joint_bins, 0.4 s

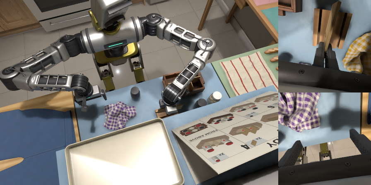R joints 118 55 -102 128 -70 89 -109, 327 -188 982, 0 0 -100, 0 -100 0, 110. L joints 95 40 -90 97 95 -93 142, 462 165 936, 1 0 -100, 100 -10 1, 5. Torso joints 350. Base. Camera 713 -22 1849, -38 7 -92, 28 96 -4

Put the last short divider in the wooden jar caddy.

128 128 128 128 128 128 128 255 139 151 139 160 142 112 87 0 127 128 128 128
